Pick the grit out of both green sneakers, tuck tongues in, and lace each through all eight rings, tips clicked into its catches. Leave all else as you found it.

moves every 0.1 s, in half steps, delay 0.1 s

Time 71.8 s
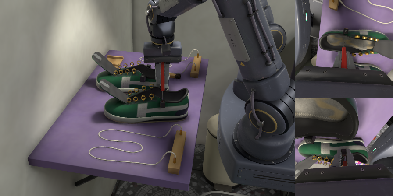C532 R509645490500585447600500499017e560537534 L509636484502600502400502501011e534537421

hold
R500500500
hold
R502488504 L498492498
R505470510 L498478498
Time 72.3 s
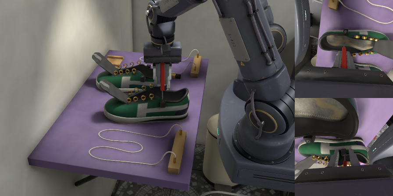C532 R509645490500585447600500499030e561537534 L509636484502600502400502501011e534537421

R497442514496500500500 L502452500
R483418513492500501500 L504430500
R465402509484500501500 L502416500
R450394500478500500500 L502410500
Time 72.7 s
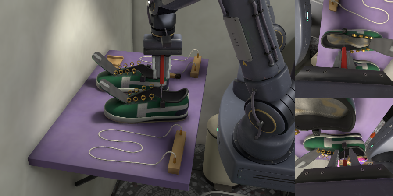C532 R507632493499583444600500499030e568535537 L508625484500600502400500501011e539535417

R447404494476500500500 L496420498508500499500
R457420489480500499500 L490438497520500501500
R473446484486500499500 L477464494538500499500
R489470481 L469488492552500500500
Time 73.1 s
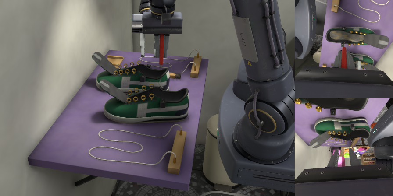C532 R498615493499574433600500499030e568535538 L507611484500600508400500501011e542533412

R497486480 L463502491562500499500
R501492482 L463504491564500499500
R501494484 L465502491558500500500
R501496490 L473502494540500501500
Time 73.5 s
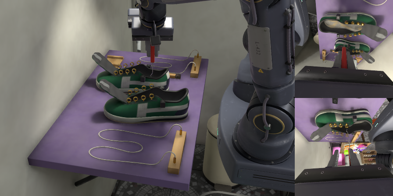C532 R496611489499572431600500499030e567535538 L500611482501588548400501502011e547534398

R502496494 L486500497524500500500
L496500500510500501500
L502498500
hold
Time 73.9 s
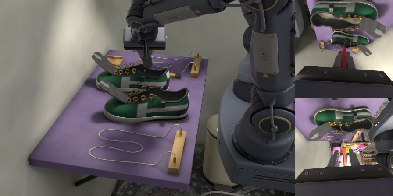C532 R496610487499572431600500499030e567535537 L496611482501576565400500501011e548535394

hold
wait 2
R504500502 L502500502
hold
hold
